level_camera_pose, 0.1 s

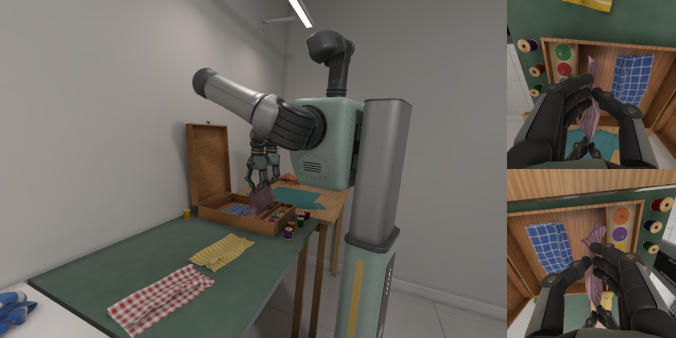R 93 259 1208, 0 100 -1, 89 0 -45, 0, tips 0 -9 144, 23 7 147, 0 8 146, -23 8 146. L 25 260 1065, 1 100 0, -89 1 45, 0, tips 0 9 144, 23 -7 146, 0 -8 145, -23 -5 147. Base. Camera 437, 1 16 99, 100 -5 0
R523565552500600499589500455000t500500500i500500500m500500500r500500500 L506565516501600500411501545000t500500500i500500500m500500500r500500500 B500500500

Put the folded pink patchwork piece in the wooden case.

R524569552500600499589500455000t500503499m500494497 L507570516501600500411501545000t500497499m500505498
